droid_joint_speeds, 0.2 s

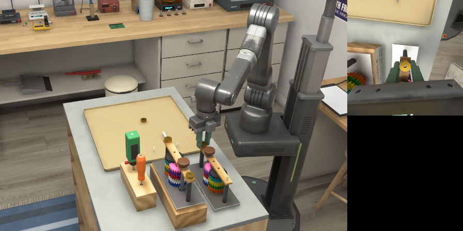R joints -55 29 81 1 70 120, 364 366 127, 0 0 -100, -91 -42 0, 25. Torso joints 393. Base. Camera 657 1629 1084, -12 -83 -55, -99 12 3

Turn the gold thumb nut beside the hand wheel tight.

[0.00, 0.00, 0.00, 0.00, -0.01, 2.00, 1.00, 0.000, 0.000, 0.000, 0.00]
